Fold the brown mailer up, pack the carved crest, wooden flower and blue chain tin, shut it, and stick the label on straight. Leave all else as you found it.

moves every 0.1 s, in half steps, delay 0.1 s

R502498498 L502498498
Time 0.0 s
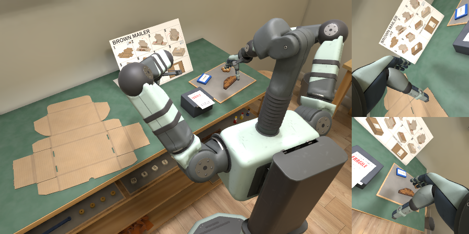C544 R569690523500600500461500592081t513490603i518589604m503590605r489590602e632611465 L480685486500600500539500408081t513510603i518411604m503411605r489410602e477611400

B499504502
B498513508
R497498496 L497500496 B495526515
B492538523
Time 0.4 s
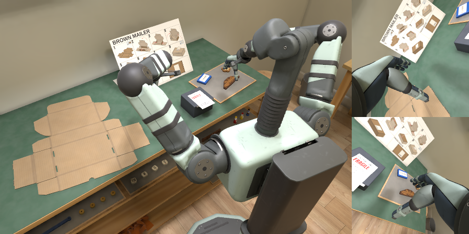C544 R566690522499600500460500592081t513490603i518589604m503590605r489590602e629611465 L477684484499600500541500409081t513510603i518411604m503411605r489410602e475610398

B490548528
B489556533
B488560536
B487561537
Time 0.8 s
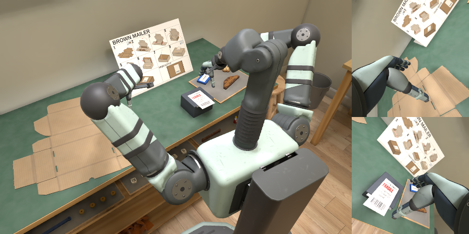C544 R534690507500600500452500588081t513490603i518589604m503590605r489590602e606611457 L450685461500600500549500413081t513510603i518411604m503411605r489410602e458611378

B487560535
B488555532
B490549529
B492539524
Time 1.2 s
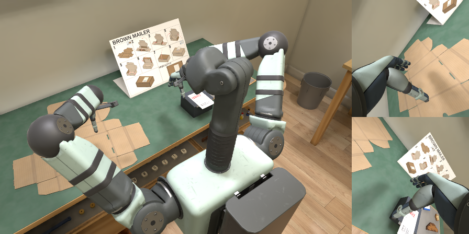C544 R502689487500600500444500583081t513490603i518589604m503590605r489590602e578611445 L422685433500600501557500418081t513510603i518411604m503411605r489410602e439611351

B495528517
B497514509
hold
hold
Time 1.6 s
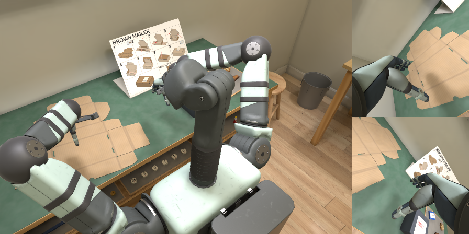C544 R488689477501600501440500580081t513490603i518589604m503590605r489590602e564611438 L411685420500600501561500420081t513510603i518411604m503411605r489410602e430610337

hold
hold
hold
hold
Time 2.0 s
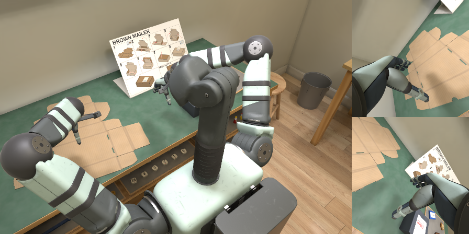C544 R490690479500600500440500580081t513490603i518589604m503590605r489590602e564611438 L412685422500600500560500420081t513510603i518411604m503411605r489410602e430611337

hold
hold
hold
R502498498 L502504498
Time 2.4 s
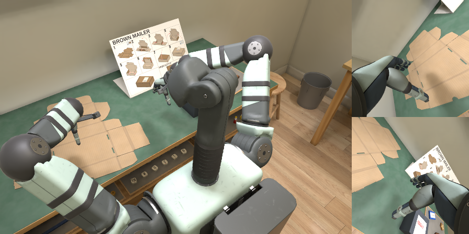C544 R490690478500600500440500580081t513490603i518589604m503590605r489590602e564611438 L412685421500600500560500420081t513510603i518411604m503411605r489410602e430611336

Re499508496 L500510498e499514504
R500496498e501516492 L500518498e500524502
Re503522490 L502524498e500530502
Re503524490 L502530498e500532502
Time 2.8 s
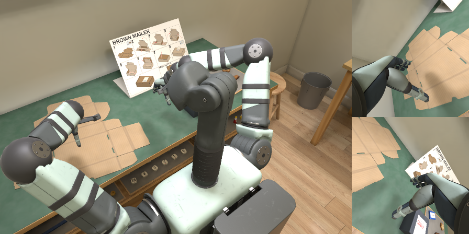C544 R489689478500600500440500580081t513490603i518589604m503590605r489590602e564612437 L412688421500600500560500420081t513510603i518411604m503411605r489410602e430613337

Re504526487 L502534498e501536504
Re502530486 L502538498e501540504
Re502532486 L502538498e498542502
R502498498e502532488 L502538498e498542502
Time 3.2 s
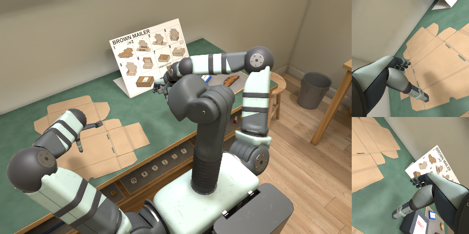C544 R489689478500600500440500580081t513490603i518589604m503590605r489590602e566618434 L412696421500600500561500420081t513510603i518411604m503411605r489410602e430620337

Re500530488 L500536498e499540504
Re498528488 L500534500e499536504
Re497524490 L502528500e501532504
R502500498e497518492 L502522498e501524504
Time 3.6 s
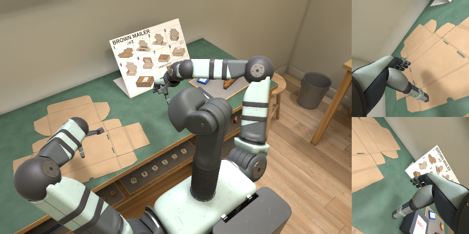C544 R489689478500600500440500580081t513490603i518589604m503590605r489590602e566624431 L412704421500600500560500420081t513510603i518411604m503411605r489410602e430629337

Re497514496 L502516498e498518502
L502508498
hold
hold
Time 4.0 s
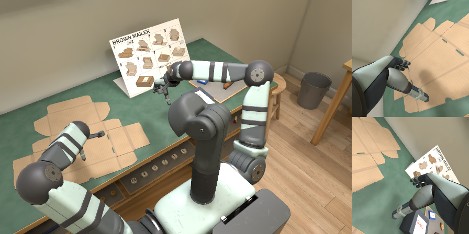C544 R490689478500600500440500580081t513490603i518589604m503590605r489590602e567627429 L412707421500600500560500420081t513510603i518411604m503411605r489410602e430633336

hold
Lt501500500i500499500
Lt517490502i501494498m500497500r500499500
Lt542465496i502486493m500488497r499493498
Lt550439481i504474483m500473491r498487494
Lt531424465i504476482m500467484r497475485
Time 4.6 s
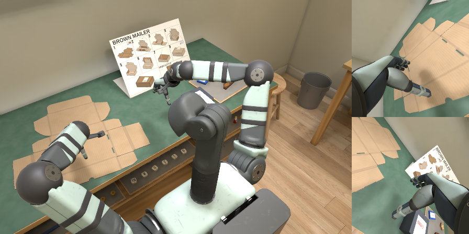C544 R490690478500600500440500580081t513490603i518589604m503590605r489590602e567627429 L412707421500600500560500420081t529502605i518406602m503407605r489408602e430632336

Lt498430462m500474484
Li501493493m500489491r498485490
Lt482479488i500496496m500494494r498492492
Lt490493497i500497496r499495494
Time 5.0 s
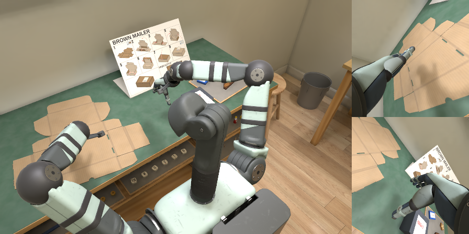C544 R490690478500600500440500580081t513490603i518589604m503590605r489590602e567627429 L412707421500600500560500420029t557420566i522382585m503374589r486384588e430632337

Rt501500500i500501500 Lt495497499
Rt517510502i501506498m500503500r500501500 Li500498498
Rt542535496i502514493m500511497r499507497
Rt550561481i504526483m500527491r498514494 Li500498497
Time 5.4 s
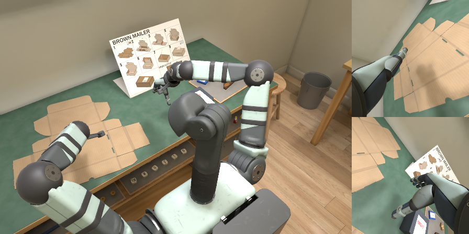C544 R490690478500600500440500580081t516491604i518590604m503590605r489590602e567627429 L412707421500600500560500420025t547413563i522381583m503371586r486381585e430632337

Rt531576465i504524482m500533484r497525485 Lt501500500
Rt498570461m500527484r497520488 Li500499498
Rt483545473m500511491r498517486 Li500499499
Rt482521488i500504496m501506494r498509492 Li501498498
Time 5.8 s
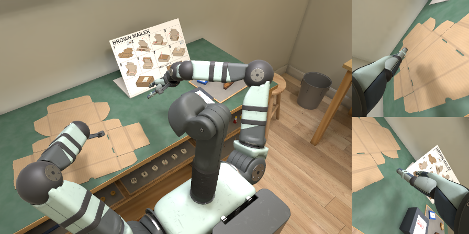C544 R490690478500600500440500580042t566565575i522616587m503623592r487612591e567627429 L412707421500600500560500420025t548413563i522381583m503371586r486381585e430632337

Ri500503496r499506494 Lt499500500
R498504498498496498500t495503499 L490502499i501498498
R482526499492486489500i500502497m500500499 L450512503495502497500i500499498
R464548501485474482500i500502498m500500499 L410524507491502493500
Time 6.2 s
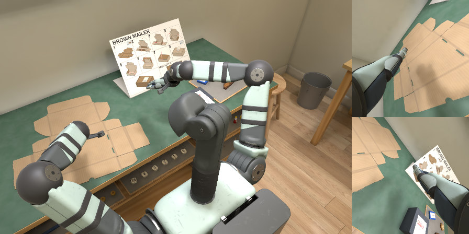C544 R489690478500600499439501580025t548586563i522619583m504629586r485622582e566627430 L411707421500600500560500420026t547413563i523379581m503371586r486381585e430633337

R452560503481470479500m499500500 L388530508489502492500
R450560503480468477500 L386530508489502492500i500499499
R452558503482468476500t501500500i500502498 L386528508489502492500r500501500
R452556505483468478500m500499500 L390526508489502493500r500498497
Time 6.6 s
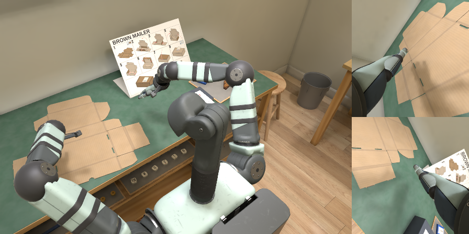C544 R481701479517598489426520564025t547587562i522621581m503629585r485622582e551632435 L390713423506600492559490420025t547413563i522380583m503371586r486381585e424640343

R452556507483472480500 L392526507489502493500i500498498
R456556506483474482500 L396528509491502493500
R468554503488482488500t499500500 L416532508493502495500
R484552500493490493500 L440538505495502497500
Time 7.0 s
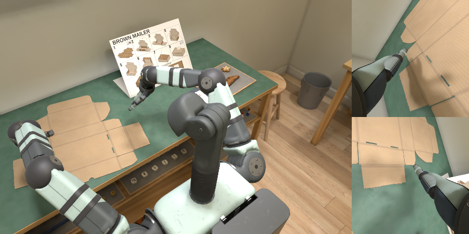C544 R471713480535592482419540544025t548587562i522621581m503628586r485622582e531642438 L367719424512598484556480420026t547413563i523379581m503371586r486381586e420654358

R498548498 L471542498498502500500
R504546497500498500500m500500501 L493548495500504502500
R505548495 L503552493
R504546497m501500500 L501552494500502500500
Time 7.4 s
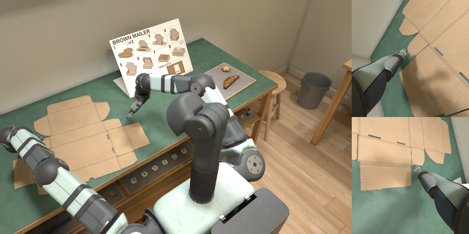C544 R468724480540590481419544538025t547587562i522621581m503628585r485622582e526648440 L358729425513597481554477419026t547413563i522379581m503371586r486381585e418667365

R502530500 L501532496500502500500
L502510498
Rm500500501 Lr499497496
Rm499499501 Lm501502502
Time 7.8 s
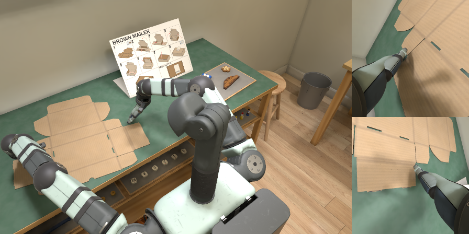C544 R469731480539590481418543538025t547587562i522621581m504629585r485622582e526651442 L358735424512598482553478418027t547413563i522379581m503369584r486381585e416670364

Rm499499501
R502502498m499500500 Lm501503503r500500499
Lr500498497
Rm500500501 L506502497r500497496
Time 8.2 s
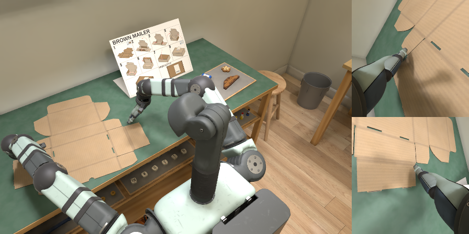C544 R469731480539590482418543538025t547587562i522621581m504629585r485622582e526651442 L358735424512598482553479418027t547413563i522379581m504370584r485381585e416670364

R502502500
Lm501503504r500497495
R504502499m500498502 L507502495498502498500r500500499
R520502499500496498500m500497503 L522500483496510499500m501504505r500501500
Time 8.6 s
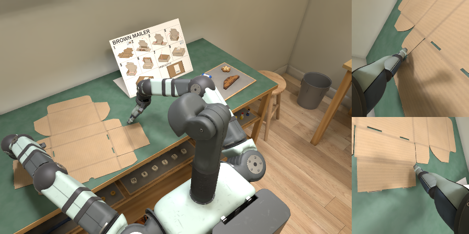C544 R469731480539590482418543538026t547587562i522621581m504629586r485622582e526651442 L358735424512598482553479418027t547413563i522379581m504370584r485380584e416670364

R536502501500490498500 L536498471492520497500
R545500502500488498500m499499501 L545498463490524497500r500497496
R547500501498488498500 L545498463490526497500m501505505r500496495
R547502501498488498500m499499501 L543500464489526495500r500496494
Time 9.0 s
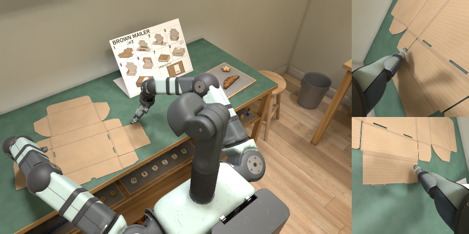C544 R474731480540590484416543534026t547587562i522621581m504630585r485622582e530648443 L363735420509597478543476413027t547413563i522379581m503369584r485382586e416662358

R543502502500488498500 L544500465489526495500m501506506r500497495
R542502500500486498500m500497503 L544500467489526495500i500501500
R542500500500486498500 L544500465490526497500m503505506
R543502502500488498500m501496504 L544500465490526497500m504506506
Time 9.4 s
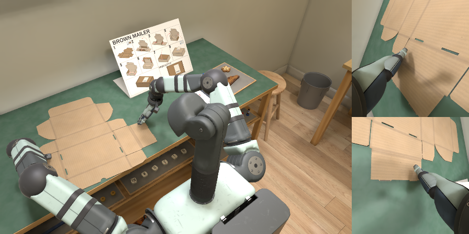C544 R483731480542590488413543525026t547587562i522621581m503631583r485622582e537645444 L371734413505596472527471408026t547413563i522379581m501370583r485379584e416655352

R543502502500488498500 L544500467489526495500i501500500m505506507r500501500
R543502502498488498500 L542500470487526496500i500499498
R543502502498488498500 L542502470487526496500m506505506
R543502502500488498500m500497504 L542502470488528498500m507506507r500497496
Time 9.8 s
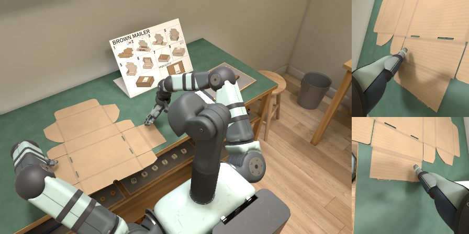C544 R491731481542590492411543517026t547587562i522621581m504630584r485622582e543643445 L378733408500594467510467406025t547413563i523380583m501370584r486381586e418649348

R543502502500488498500 L542502470488528498500
R541502502500488498500 L542502472485528496500i500499497m507507508
R541502502500488498500m501496505 L542502472485526496500i500498497m508507508
R541502502500486498500m501495506 L543502474486526498500i500498496
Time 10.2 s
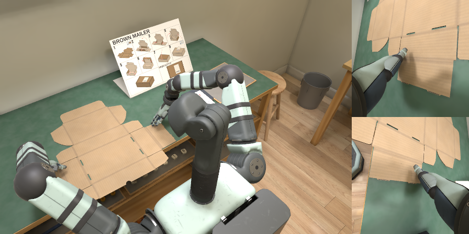C544 R500731482543590496410543509026t547587562i522621581m503630584r485622582e550641445 L386732402494593463492463408025t547413563i522381583m502370584r486381585e421645345

R540502500500486498500 L541502474488526498500i500498496m508508508
R532502495500490498500 L531504473490522497500i500499498m508509509
R521502491499492496500m501495506 L517506475490516497500i500500499m507509508
R511502492499494496500m501494506 L508506483m506507506
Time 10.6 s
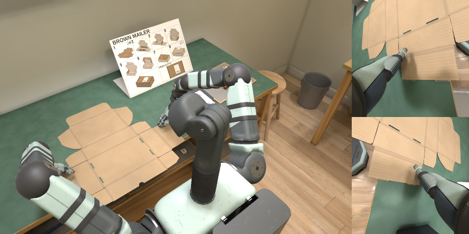C544 R507731482542591500409542501026t547587562i522621581m503630585r485622582e555639444 L393731398488591461477459411025t547413563i522380583m504371586r486381585e423641343

Rm501495506 L505508489i501500500m505507506
Rm502495505 L505508491i500500499
Rm502495505 Li500497497m504508508
R502500498m503495505 L503506493i500497496m503507507
R500490502 L501494496i501497495
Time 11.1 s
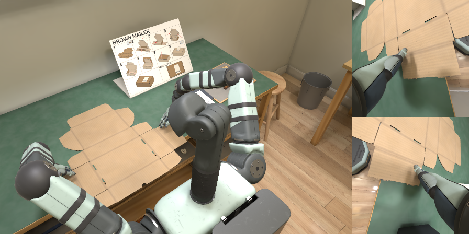C544 R508731481542591501409542499025t547587562i522621581m502629585r485622582e556639444 L394731397487591461474459413024t547413563i522382585m505371585r486381585e424640343

R497478507 L498480500i500500499m503508508
R495470509 L495470505m501507507
R492470513500500502500m499502498 L494466503498504500500m499501501
R482488545499498520500m499504496 L497464478502514498500i500497496m496495495
